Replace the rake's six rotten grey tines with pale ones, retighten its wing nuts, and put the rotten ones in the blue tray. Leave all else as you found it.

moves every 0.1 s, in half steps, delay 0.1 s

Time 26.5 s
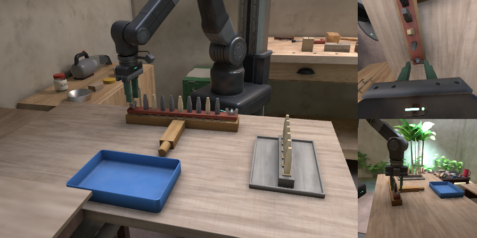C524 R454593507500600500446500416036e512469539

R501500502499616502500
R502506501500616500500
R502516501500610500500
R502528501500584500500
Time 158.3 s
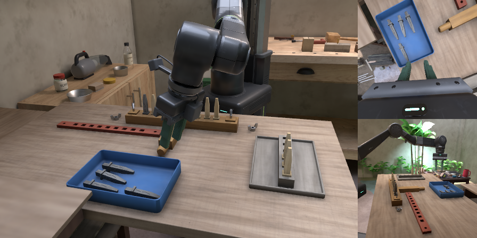C524 R498580405479596518567501574034e538506483

R621500537490556491500
R619500536490556491500
R617500534488556492500
R617500534487556494500
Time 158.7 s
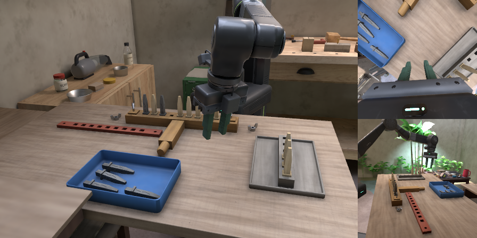C524 R524580413492598516591501541034e547494491

R617498534486556496500
R615498533486554496500
R615502533486554498500
R610506532486552498500
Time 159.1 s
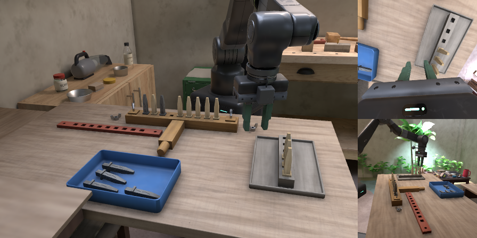C524 R549581419499600507600501501034e557485501

R586514525488542499500
R557520518492530500500
R528514510496516501500
R509504505
